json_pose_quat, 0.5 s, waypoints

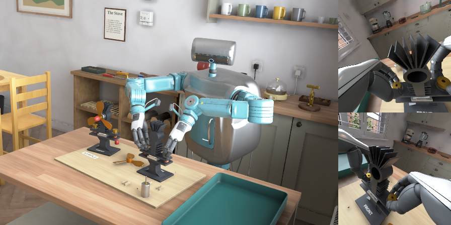R 560 128 129, -25 33 -91, 81 59 0, 17, tips 15 31 124, 21 64 125, 4 63 125. L 523 235 130, 24 -24 -94, -72 -70 0, 17, tips 16 -31 124, 21 -63 125, 4 -63 125. Base. Camera 1312 1338 707, -55 -78 -29, -83 56 7
{"right": {"position": [0.560, 0.128, 0.129], "rotation": [0.190, -0.441, -0.872, -0.095], "gripper": 0.017, "thumb": [0.015, 0.031, 0.124], "index": [0.021, 0.064, 0.125], "middle": [0.004, 0.063, 0.125]}, "left": {"position": [0.523, 0.235, 0.130], "rotation": [0.068, 0.908, -0.383, 0.159], "gripper": 0.017, "thumb": [0.016, -0.031, 0.124], "index": [0.021, -0.063, 0.125], "middle": [0.004, -0.063, 0.125]}, "base": [0.000, 0.000, 0.000]}

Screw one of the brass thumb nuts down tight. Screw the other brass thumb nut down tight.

{"right": {"position": [0.559, 0.128, 0.129], "rotation": [0.140, -0.742, -0.635, -0.162], "gripper": 0.002, "thumb": [0.017, 0.048, 0.118], "index": [0.020, 0.052, 0.121], "middle": [0.004, 0.057, 0.123]}, "left": {"position": [0.523, 0.236, 0.130], "rotation": [0.121, 0.701, -0.693, 0.121], "gripper": 0.002, "thumb": [0.017, -0.049, 0.118], "index": [0.020, -0.050, 0.121], "middle": [0.004, -0.057, 0.123]}}
